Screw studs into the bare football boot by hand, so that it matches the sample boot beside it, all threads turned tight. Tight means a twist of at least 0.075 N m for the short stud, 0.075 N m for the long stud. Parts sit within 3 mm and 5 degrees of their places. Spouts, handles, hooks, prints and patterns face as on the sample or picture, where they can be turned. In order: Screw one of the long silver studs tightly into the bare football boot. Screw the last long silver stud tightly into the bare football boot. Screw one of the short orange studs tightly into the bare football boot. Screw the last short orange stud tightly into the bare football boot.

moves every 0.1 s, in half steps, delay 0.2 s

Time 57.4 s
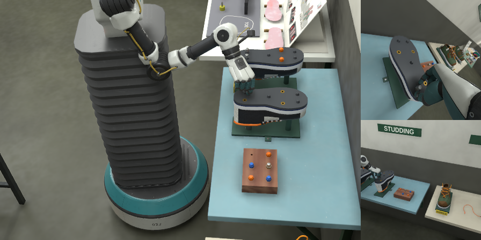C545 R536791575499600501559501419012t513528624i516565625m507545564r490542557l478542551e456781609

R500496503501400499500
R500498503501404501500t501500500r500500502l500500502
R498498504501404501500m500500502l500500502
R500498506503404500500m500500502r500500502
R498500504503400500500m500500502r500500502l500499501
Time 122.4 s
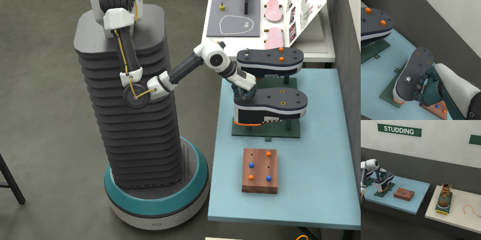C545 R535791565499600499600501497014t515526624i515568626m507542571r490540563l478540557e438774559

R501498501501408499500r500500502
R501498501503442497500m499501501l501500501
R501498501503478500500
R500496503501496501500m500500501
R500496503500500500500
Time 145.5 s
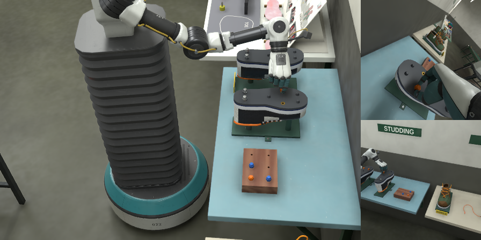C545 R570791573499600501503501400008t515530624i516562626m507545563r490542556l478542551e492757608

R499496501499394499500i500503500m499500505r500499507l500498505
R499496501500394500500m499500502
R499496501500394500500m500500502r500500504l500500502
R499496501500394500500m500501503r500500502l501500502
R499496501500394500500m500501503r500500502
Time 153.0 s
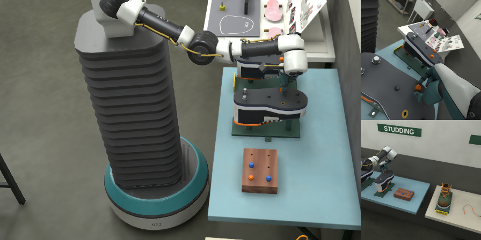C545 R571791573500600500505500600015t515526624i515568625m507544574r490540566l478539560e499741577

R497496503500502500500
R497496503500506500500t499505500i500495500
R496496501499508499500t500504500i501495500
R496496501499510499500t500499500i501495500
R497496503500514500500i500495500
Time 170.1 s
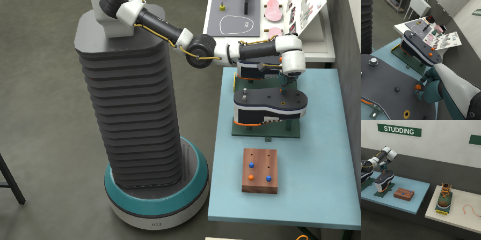C545 R571791573500600500512500599006t515532625i516561625m506544574r490540566l479539559e498744577

R497498500500572500500t501511497i501492497m500500498r500501498l500500499
R497496500500588500500t502517495i502486495m500500497r500500497l501500497
R496496501500598500500t503517494i503484494m500500497r500500497
R497496503500604500500t502516495m500500497r500500497l501501497
R497496503500606500500m500500497r500500497
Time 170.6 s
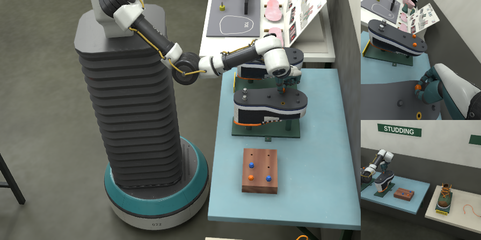C545 R571791573499600500567501574004t515533624i516560625m506544572r490540564l479539557e484759573

R497496503499606499500m500500497r500500497l500500498
R499496501497606500500m500500497r500500497l500500498
R499496501499608501500
R497496503499608501500t503515495m500500497r500501497l500501498
R497496503499606501500
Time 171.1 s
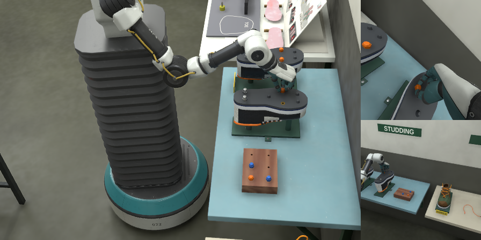C545 R570791573500600500599500488003t514534624i516560625m506544568r490540559l479540554e474772586

R497496503499606501500m500500497l500501498
R497496503499606501500m500500497r499501499
R498496504499606501500
R497496503499604501500
R497496503499594501500m500501500r500502499
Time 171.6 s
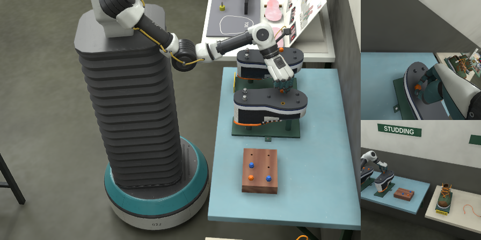C545 R570792573500600501546501411004t515533624i516560625m506544563r490541557l478541551e481768605

R497496503500576500500
R497494503500548500500
hold
hold
hold
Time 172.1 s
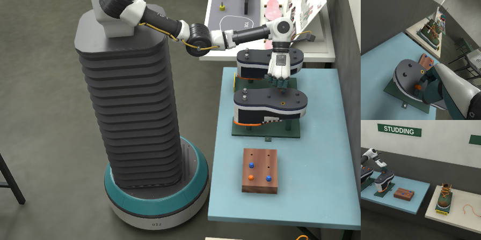C545 R570791573500600500482500402004t515533624i516559625m506545563r490543556l478541551e495754608

R499494501500496500500t501510497i501490497
R499494501500490500500t500502500i500498500
R499494501500470500500t500498500i500502500
R499494501500448500500t500496500i500503500
R497494503500422500500t500495500i500505500m500500502r500499501l500499501
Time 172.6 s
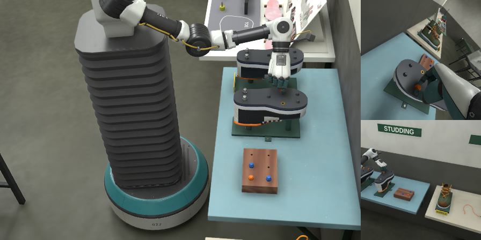C545 R570791573500600500488500401006t515532624i516561626m506545563r490543556l478541551e495754608

R497494503501398499500t500495500i499505500m500501504r500499502l501498503
R499496501501388499500t500497500m500499505r500498506l501498505
R499496499499386499500m500498507r500499504
R499496501499386499500r500499506
R500496503500386500500m500499504r500499505l500500502
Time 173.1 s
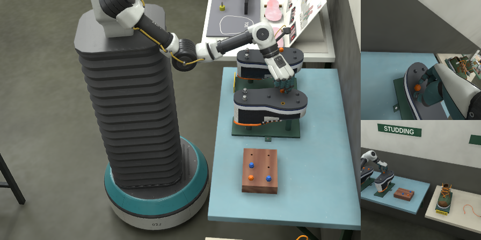C545 R570791573499600501564501424014t515526624i515567625m506545568r490541560l479539555e481768604

R500496503500386500500m500500502r500499503
R498498504500386500500m500500502r500500502l500500502
R497500503503384500500
R497500503503392500500l500500502
R499496501501432499500
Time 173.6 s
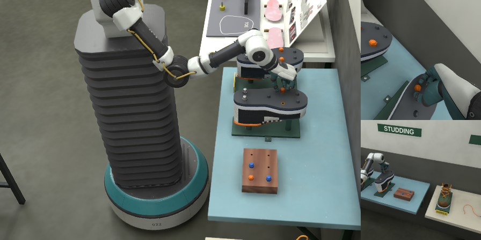C545 R570791573499600499599501517014t515526624i515567625m507543573r490540566l478539558e474771585

R499496501501474499500
R497496503
R497496503501500501500
hold
hold
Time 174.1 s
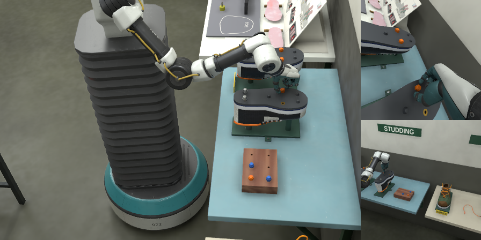C545 R571791573500600499583500555014t515526624i515567625m507543574r490540566l478539560e478765575

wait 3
R499496501
hold
hold
R499498501500502500500t500505500i500495500
R499498501500504500500
R497498503500506500500t500505500i500495500
R497496503499508499500t500504500i501495500
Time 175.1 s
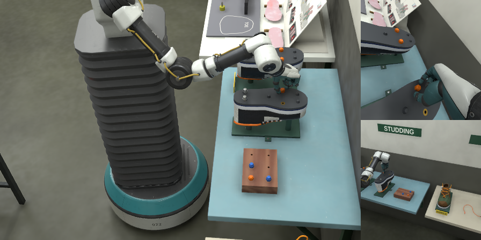C545 R571791573500600500584500555012t515527624i515566625m507543574r490540566l478539560e478765575

R497496503499512499500t500504500i501495500
R499496501500518500500t500499500i500494500
R499498501500534500500t500506498i500494498r500500499
R497498503500552500500t502513496i502488495m500500497r500500497l501500497
R496498501499578501500t502519494i503484493
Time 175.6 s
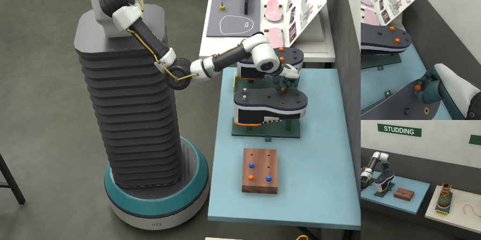C545 R571791573500600500589500546005t515531625i516560626m507543574r490540566l478539560e477767576

R496498501499600501500m500500497r500500497
R497496503500612500500m500500497r500500497l501501497
R497498503500616500500m500500497r500500497
R499498501499616501500m500500497r500500497l500501498
R497498503497616503500t504517494m500500497r500500497l500500498
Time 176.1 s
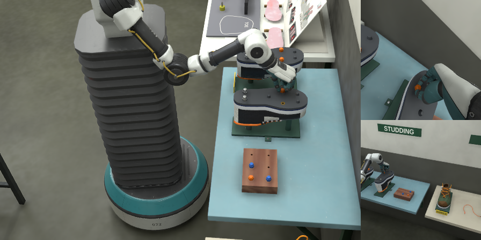C545 R571791573500600501597501474003t514533624i516559625m507543570r490540562l479539556e474772592

R497498503497616503500
R497498503499614501500m500500497r500501498l500501498
R497496503499606501500
R497496503499594501500
R497496503499558501500m500501498r499501499l500501499
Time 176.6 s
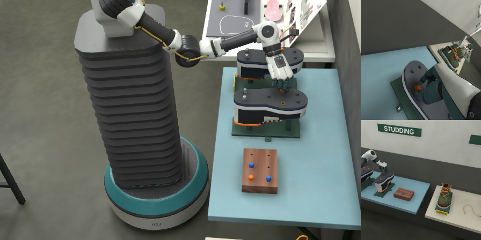C545 R570792573500600501526501403003t514533624i516559625m507544566r490540558l479540553e487763607

hold
hold
R499496501500500500500r500501499
R499496501
Rt503513496i502488496
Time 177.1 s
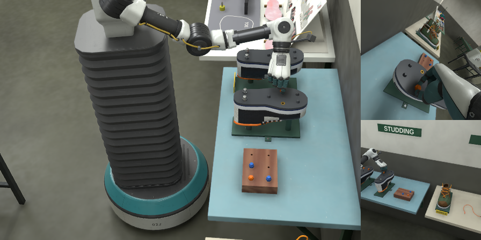C545 R570792573500600500482500402004t514533624i516559625m507545563r490542557l478542551e495753608

R499496501500496500500t501504499i500496499
R499494501500490500500t500499500i500501500r500499500
R499494501500480500500t500497500i500503500
R499494501500464500500t500495500i500505500
R497494503501432499500t500494500i499506500m500499505r500498503l500498504
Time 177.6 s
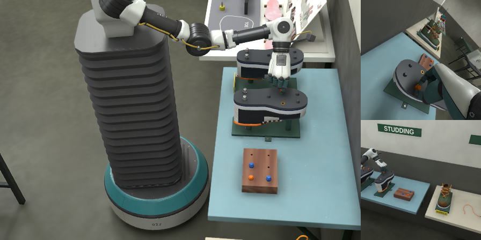C545 R570791573499600500485500401006t514532624i516560626m507545563r490542556l478542551e495754608

R497496503501402499500t501497500m500499504r500499506l500499503
R497496500500390500500m499499508r500500505l501498505
R497496500499386499500r500500503l500500503
R499496501499388499500m500501504r500500502l500500503
R500496503500388500500m500500502r500500502l500500502
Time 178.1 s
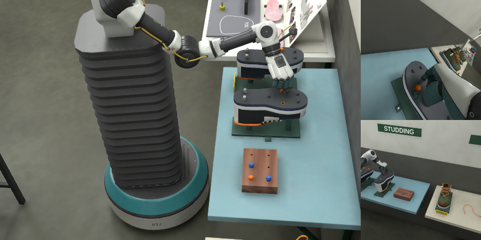C545 R570791573499600501550501413014t515526624i515567625m507543568r490540561l478540555e482767605

R500498503500386500500m500500502r500500502
R500498503500386500500m500500502r500500502l501500501
R499498501501386499500r500500502
R497498503503394500500l500500501
R497498503503432500500l500499501
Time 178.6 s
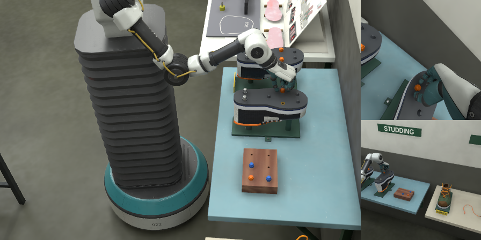C545 R571791573499600499600501499014t515526624i515567626m506543573r490540565l478540558e474771587

hold
hold
R497496503500500500500
hold
hold
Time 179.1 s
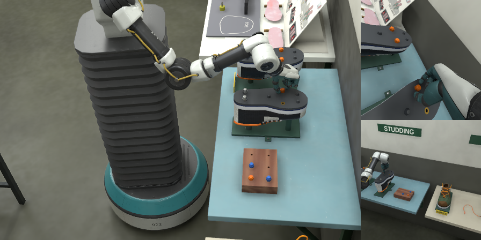C545 R571791573500600500588500548014t515526624i515567625m506543574r490540566l479539560e477767576

Rt500505500i500495500
R499498501500502500500
R499498501500504500500i500494500
R497498503500506500500t500504500i501494500
R497498503500508500500t500504500i501494500
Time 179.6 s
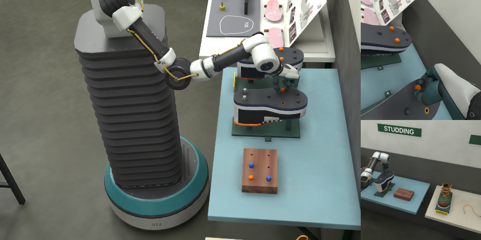C545 R571791573500600500588500547009t515530624i515564626m506543574r490540566l479539560e477767576

R497498503500510500500t500499500
R497498503499514501500t501507498i501492497r500500499l500500499
R499498501499522501500t502514495i503485494m500500497r500500497l501500497
R497498500500538500500t502520493i503480492
R496498501500558500500m500500497r500500497l501501497
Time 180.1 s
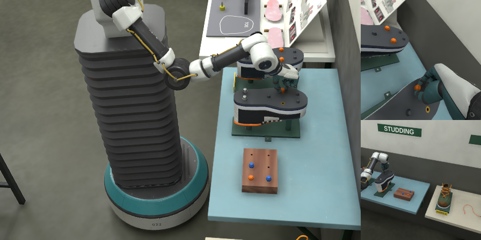C545 R571791573500600500592500540005t515532624i516560626m506543574r490540566l479539559e476768577

R496498501500582500500m500500497r500500497
R499498501499602501500t503519494m500500497r500500497l500500498
R499498501499612501500i504480492m500500497r500500497l500500498
R497498503499614501500
R496498501499616501500i503481492m500500497r500501497l500501498
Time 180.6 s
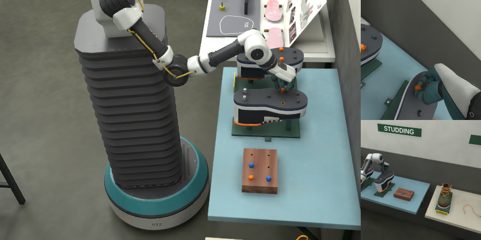C545 R571791573500600501598501480003t514533624i516559625m507544569r490540561l479540555e474772590

R497498503499614501500
R496498501499608501500t508518494m500500497l500501498
R494498500497594503500t510519493r499501499
R493498501497558503500t514519494m500501498l500501499
R491496503499524501500t518519494r500501499
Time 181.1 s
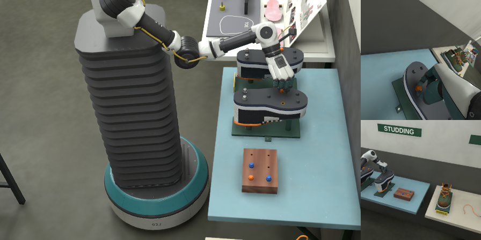C545 R571791573501600501534501406002t507534623i516558625m507544565r490541557l479541552e485765606

Ri503483493r500502499
hold
R504498504t508514496i502488496
Rt503505499i501496499r500499500
Rt500499500i500501500
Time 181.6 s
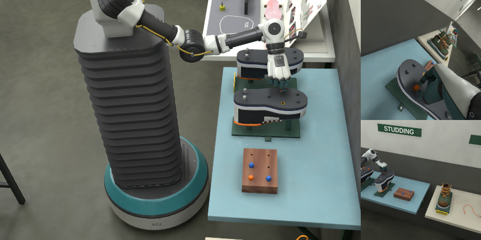C545 R569791572500600500509500400002t512534624i516557625m507545563r490543556l478542551e489760607

Rt500497500i499503500
Rt501495500i499504499
R501496504t504492501i499508500m500498503r500500503l501498502
R500496503t505493501i499509500m500497505r500499504l501497503
Rt504497500i500505500m500499507r500499507l500498505
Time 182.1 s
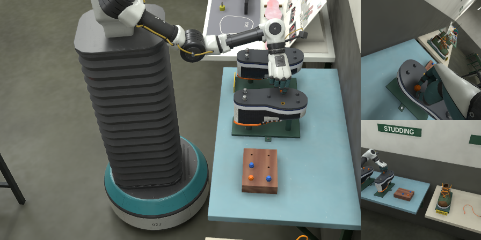C545 R570792573500600500509500400007t510530624i516561625m507545563r490542556l478542551e490760608

Rt502500500m500500504
R496486501500498500500m500500503r500499504l500500502
R497474500500494500500m500500502r500500502l501500502
R493460490500482500500i500499501m500500502r500500502
R485456475500472500500m500500502l500500502
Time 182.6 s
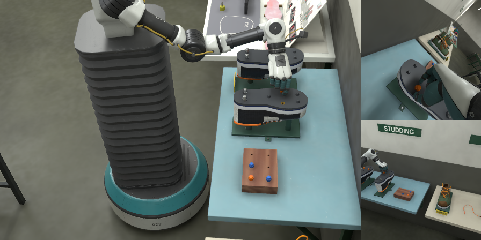C545 R570791573500600500510500400015t515525624i515568625m507542570r490540564l478539556e490760608

R476464460500464500500l500500502
R469476447500462500500m499501502
R468488442500460500500
R468496442500462500500
R468500439500462500500
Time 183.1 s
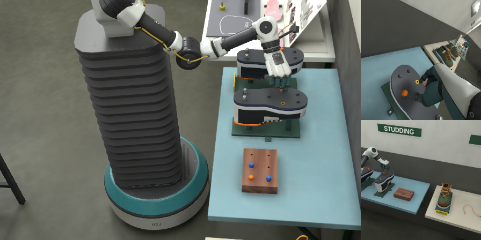C545 R566783564500600500534501406015t515525624i515568626m506542573r490540566l479539559e485765600

R467504441500462500500
R468506442499460499500
R468510442499460499500
R469510444500462500500
R469512444500462500500
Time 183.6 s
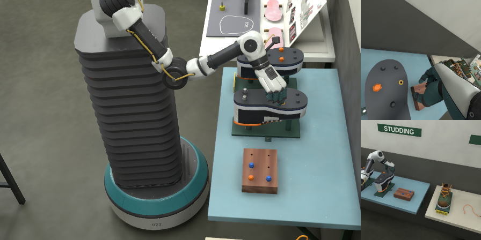C545 R558784548499600500565500424015t515525624i515568626m506543574r490540566l479539560e471771580

R469514444501462499500
R468518445501462499500
R468518445500462500500
R469520447500462500500
R472522447501462499500
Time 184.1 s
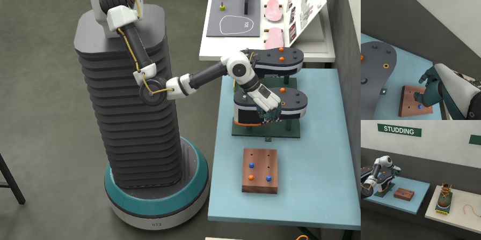C545 R550789533500600500588500452015t515525624i515568626m506543574r490540566l479539560e453766554

R472524447501460499500
R472526447500460500500
R472526449500462500500
R472530449500462500500
R472532449500462500500
